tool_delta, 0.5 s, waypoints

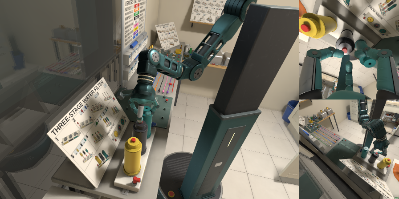R 10 478 565, 0 100 0, 14 0 99, 30, tips 0 -23 137, 21 12 137, -20 11 137. Base. Camera 697, 5 56 82, 100 -9 0

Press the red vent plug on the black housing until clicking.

R501507519500500500498t500501500i499499500m501500500 B500500500
